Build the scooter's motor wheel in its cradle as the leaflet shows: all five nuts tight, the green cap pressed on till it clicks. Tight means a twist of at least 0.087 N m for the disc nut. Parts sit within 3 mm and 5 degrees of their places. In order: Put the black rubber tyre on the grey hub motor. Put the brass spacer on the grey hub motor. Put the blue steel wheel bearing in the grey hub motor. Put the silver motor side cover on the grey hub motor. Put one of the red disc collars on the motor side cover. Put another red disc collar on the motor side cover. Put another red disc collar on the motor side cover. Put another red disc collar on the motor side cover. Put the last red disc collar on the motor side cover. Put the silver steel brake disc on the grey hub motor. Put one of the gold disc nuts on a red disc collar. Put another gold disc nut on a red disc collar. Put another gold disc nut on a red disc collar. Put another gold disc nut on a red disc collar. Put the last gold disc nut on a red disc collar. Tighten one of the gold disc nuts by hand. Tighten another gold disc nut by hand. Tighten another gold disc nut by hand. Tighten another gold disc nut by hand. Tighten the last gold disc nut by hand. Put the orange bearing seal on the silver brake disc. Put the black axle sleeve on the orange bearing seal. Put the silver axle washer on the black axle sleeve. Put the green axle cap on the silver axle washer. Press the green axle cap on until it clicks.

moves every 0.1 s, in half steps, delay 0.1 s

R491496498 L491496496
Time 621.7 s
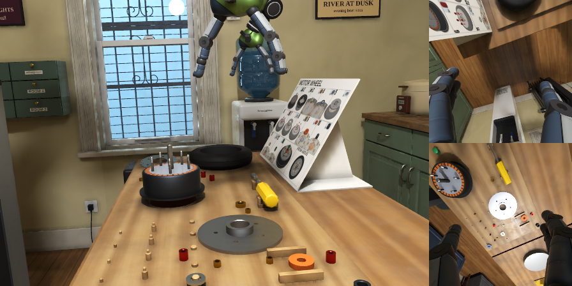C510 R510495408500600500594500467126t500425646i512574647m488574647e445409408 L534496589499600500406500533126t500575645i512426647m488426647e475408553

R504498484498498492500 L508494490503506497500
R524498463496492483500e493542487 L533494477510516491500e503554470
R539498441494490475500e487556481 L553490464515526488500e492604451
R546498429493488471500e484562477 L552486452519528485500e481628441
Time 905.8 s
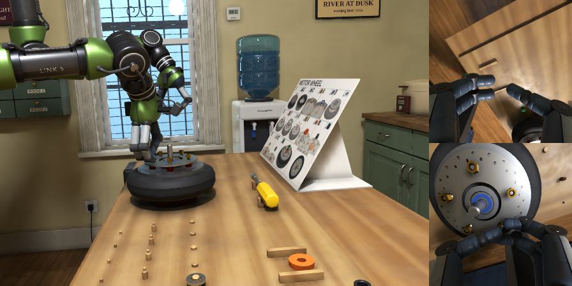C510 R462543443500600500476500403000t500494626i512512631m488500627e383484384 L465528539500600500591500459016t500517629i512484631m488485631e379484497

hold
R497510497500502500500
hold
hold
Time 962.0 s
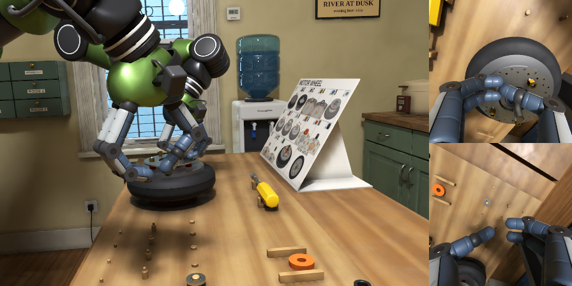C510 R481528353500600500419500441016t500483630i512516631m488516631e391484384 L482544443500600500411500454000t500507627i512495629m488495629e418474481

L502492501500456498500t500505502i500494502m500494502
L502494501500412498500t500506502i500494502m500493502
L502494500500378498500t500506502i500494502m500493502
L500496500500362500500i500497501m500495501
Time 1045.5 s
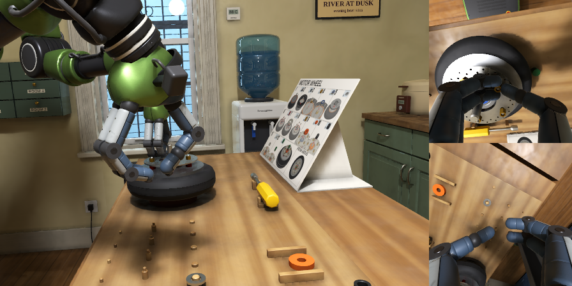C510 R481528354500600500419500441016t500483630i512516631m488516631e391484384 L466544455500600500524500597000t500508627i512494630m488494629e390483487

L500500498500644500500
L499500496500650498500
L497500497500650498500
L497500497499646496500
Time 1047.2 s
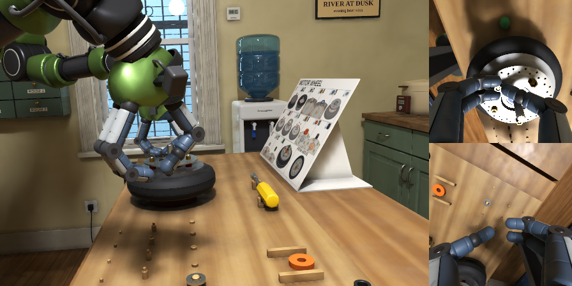C510 R481528353500600500419500441016t500483630i512516631m488516631e391484384 L467543454499600500600501496004t500512629i512490630m488491630e374484498

L499498504501362498500t500503501m500496501
L501498504501354498500m500499501
L500498502501352498500i500500501
L499498502502352500500i500501500
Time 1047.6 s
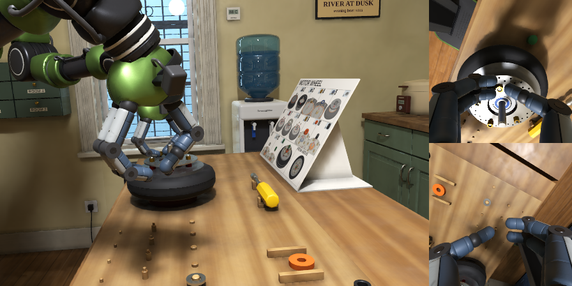C510 R481528354500600500419500441016t500483630i512516631m488516631e391484383 L466543454500600499574501568010t500514629i512487631m488487631e383484492

L497498503502354501500
L497498503502388501500
L497498503502434501500
hold
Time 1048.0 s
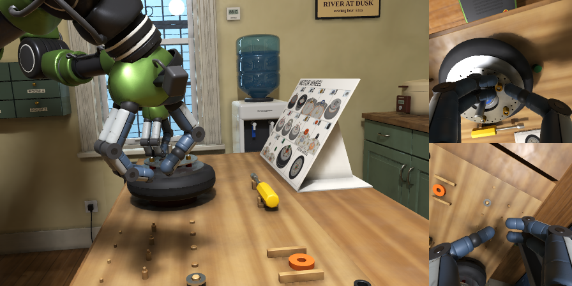C510 R481528353500600500419500441016t500483630i512516631m488516631e391484384 L466543455501600500516500599010t500514630i512488631m488487631e392483486

hold
Lt500499500
hold
Lt500495500i500505500m500505500
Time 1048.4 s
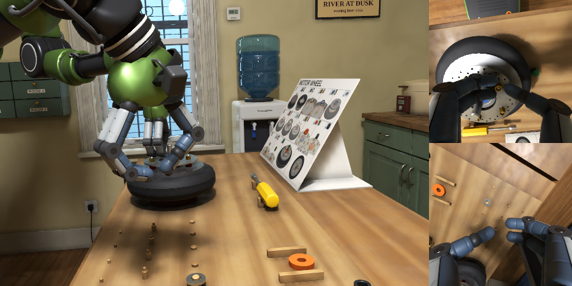C510 R481528354500600500419500441016t500483630i512516631m488516631e391484384 L466543455500600500512500599009t500514630i512488631m488487631e393482486

L499500502t500495500
L499502502t500495500i500505500m500505500
Lt500500499i500505500m500505500
L498504500t500498498i500502499m500501499
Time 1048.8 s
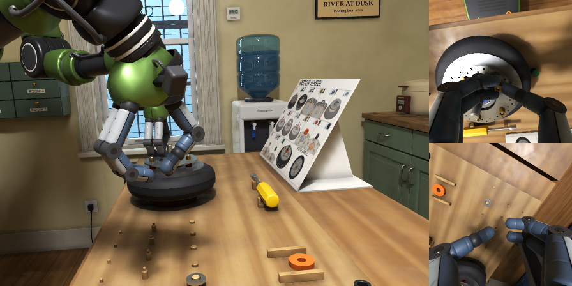C510 R481528354500600500419500441016t500483630i512516631m488516631e391484384 L466543455500600500513500599000t500510630i512492631m488493631e393482486

Lt500495496i500503497m500503497
L500504500500516500500t500492495i500504496m500504496
L500504500498558500500t500493496
L502502500498602500500i500504498
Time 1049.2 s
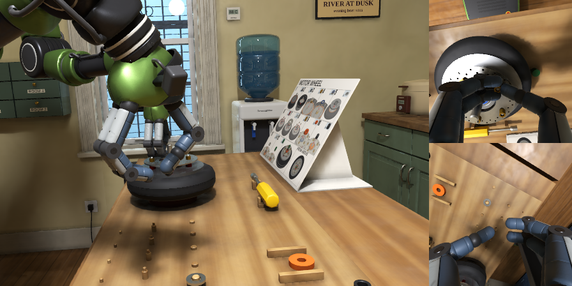C510 R481528354500600500419500441016t500483630i512516631m488516631e391484384 L466544455500600500521500598000t500508627i512494629m488495629e391483486

L501500498500634498500m500503499
L501500496500646498500
L499500496501650498500
L499500496501648498500
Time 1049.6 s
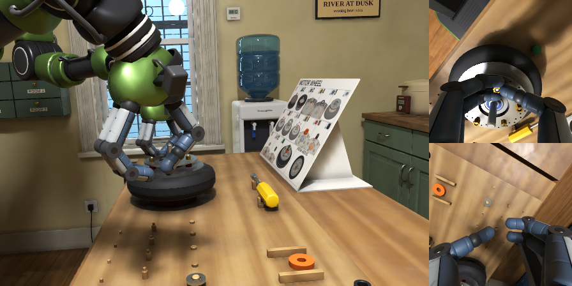C510 R481528354500600500419500441016t500483630i512516631m488516631e391484384 L467544455498600499583502556000t500507627i512496628m488495629e382484493

L497500497499646496500
L497500497499632496500
L495500497499592494500
L496500499
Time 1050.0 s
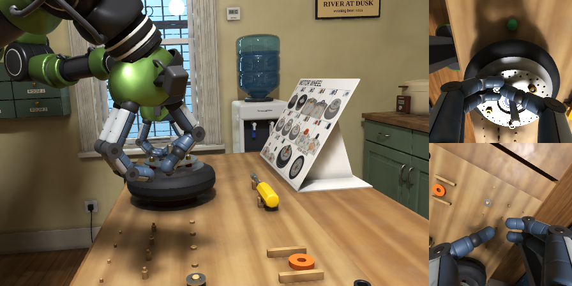C510 R481528354500600500419500441016t500483630i512516631m488516631e391484384 L467544454499600500599501486000t500507627i512496628m488495629e375484498

hold
hold
hold
Lt500495498
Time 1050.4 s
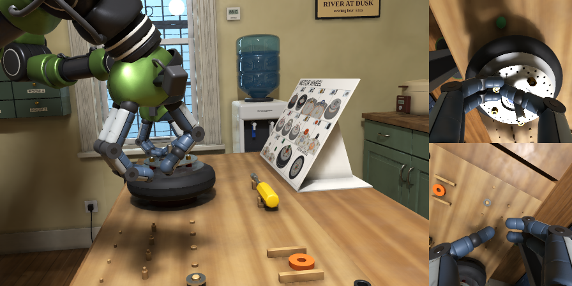C510 R481528354500600500419500441016t500483630i512516631m488516631e391484384 L468544454500600500598500478000t500507627i512496628m488495629e373484498

L494496501t500496499i500501500m500501500
L494492501500494500500t500501500i500497501m500497500
L495494503500458502500t500505502i500493502m500493502
L495494503500418502500t500506501i500492501m500493501
L495496503500382500500t500505501i500492501m500493501
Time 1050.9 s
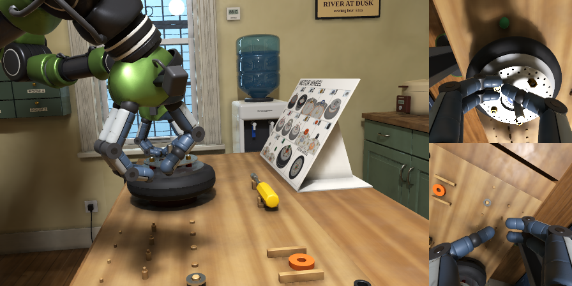C510 R481528354500600500419500441016t500483630i512516631m488516631e391484384 L467543454499600500600501496004t500511629i512491630m488490630e375484498

L499498504501362498500t500504501m500496501
L501498504501354498500t500501500i500499500m500499500
L501498504501352498500
L499498504502350500500i500501500
